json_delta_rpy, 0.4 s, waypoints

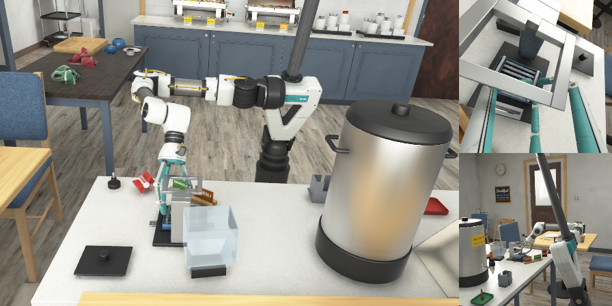R 606 -508 48, 60 -10 -79, -21 -98 -4, 14, tips 0 -15 197, 11 6 199, -11 6 199. Base. Camera 1513 -507 700, -88 17 -45, 15 99 8

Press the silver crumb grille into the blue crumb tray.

{"arm": {"position": {"x": -41.5, "y": -1.7, "z": 15.9}, "rotation": {"roll": 12.1, "pitch": -0.4, "yaw": -9.0}, "grip": 0.14, "thumb": {"thumb_x": 0.0, "thumb_y": -0.2, "thumb_z": 0.0}, "index": {"index_x": 0.3, "index_y": 0.3, "index_z": 0.1}, "middle": {"middle_x": -9.3, "middle_y": 7.8, "middle_z": 3.4}}, "base": {"forward": 0.1, "left": -0.1, "turn_left": 0.0}}
